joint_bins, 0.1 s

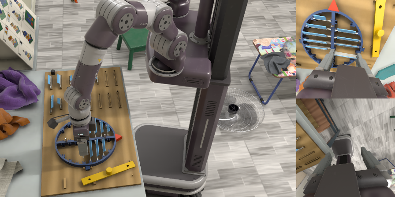R joints -16 21 21 125 0 13 16, 332 -112 89, 0 0 -100, 0 -100 0, 94. L joints 50 31 25 98 0 27 145, 308 482 70, -1 0 -100, -25 97 0, 69. Torso joints 702. Base. Camera 45 1221 1072, 5 -70 -71, -99 -12 5

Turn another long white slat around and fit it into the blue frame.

128 128 128 128 128 128 128 255 128 130 129 127 127 126 131 166 128 128 128 128
